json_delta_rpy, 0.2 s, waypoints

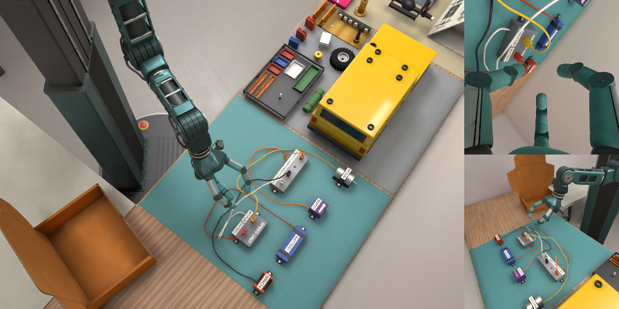R 330 -370 932, 59 -60 -53, 48 -27 84, 52, tips 0 -35 153, 29 17 153, -29 17 153. Base. Camera 318 -731 2056, 0 39 -92, 100 -1 0

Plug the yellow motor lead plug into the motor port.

{"arm": {"position": {"x": 0.8, "y": -1.0, "z": 38.9}, "rotation": {"roll": -5.8, "pitch": -3.4, "yaw": 0.2}, "grip": 0.57, "thumb": {"thumb_x": 0.0, "thumb_y": -17.1, "thumb_z": -0.5}, "index": {"index_x": 16.1, "index_y": 9.1, "index_z": -0.5}, "middle": {"middle_x": -16.1, "middle_y": 9.0, "middle_z": -0.5}}}
